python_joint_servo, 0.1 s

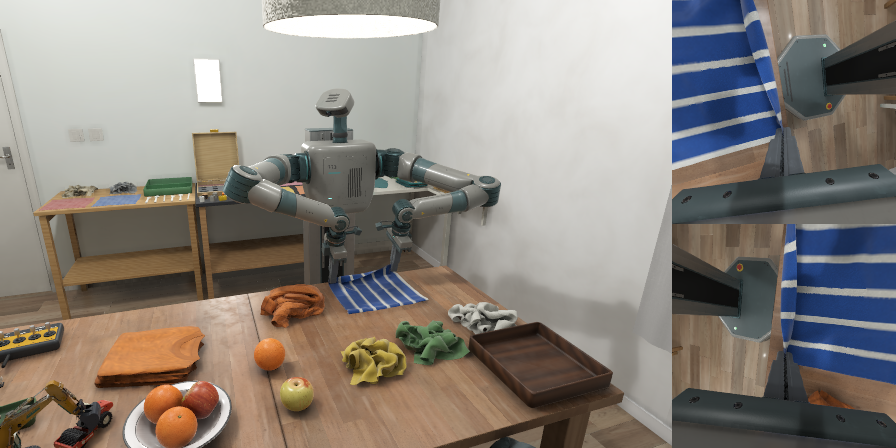R joints 97 32 -119 126 94 -66 -1, 396 -135 32, -24 0 -97, 97 0 -24, 2. L joints 82 35 -101 130 88 -81 5, 368 126 33, -24 0 -97, -97 0 24, 2. Torso joints 630. Base. Camera 1730 -536 712, -91 28 -32, 30 96 0
right.servo_j([1.695, 0.561, -2.076, 2.207, 1.642, -1.145, -0.020])
right.gripper.move(0.002)
left.servo_j([1.433, 0.613, -1.766, 2.277, 1.542, -1.412, 0.089])
left.gripper.move(0.002)
torso.move(0.630)
base.move(0.000, 0.000, 0.000)

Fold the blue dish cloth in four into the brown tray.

right.servo_j([1.705, 0.563, -2.072, 2.210, 1.641, -1.147, -0.018])
right.gripper.move(0.001)
left.servo_j([1.446, 0.615, -1.761, 2.279, 1.545, -1.418, 0.089])
left.gripper.move(0.000)
